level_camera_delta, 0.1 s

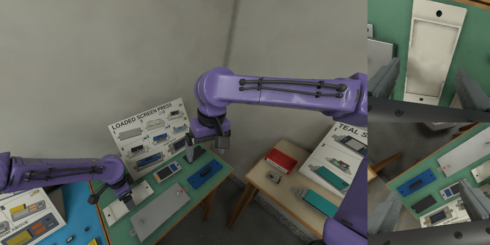R 67 340 287, 0 100 0, -95 0 -30, 94. L -243 617 279, 0 100 -1, -66 0 75, 88. Base. Camera 670, 0 62 79, 100 0 0

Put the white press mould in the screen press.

R500500500 L503525503501500500500 B500500500
